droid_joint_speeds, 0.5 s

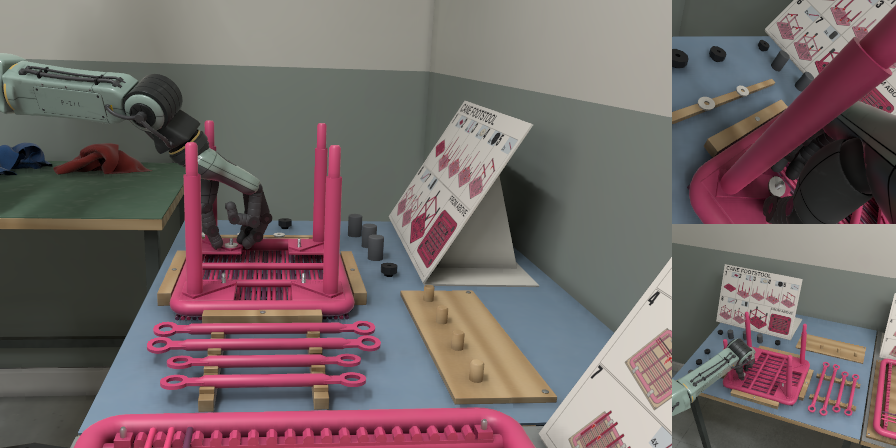R joints 1 -10 97 24 -58 -43, 475 78 47, 0 0 -100, 83 56 0, 28, tips 19 33 148, 31 79 150, 8 83 150, -13 49 78. Torso joints 826. Base. Camera 834 -946 372, -16 95 -27, 98 18 3

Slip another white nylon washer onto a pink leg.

[0.00, -0.01, 0.07, -0.02, -0.05, 0.04, 0.77, 0.000, 0.000, 0.000, 0.000, 0.000, 0.000, 0.001, -0.002, 0.000, 0.000, 0.000, 0.000, 0.000, 0.000, 0.000, 0.000]
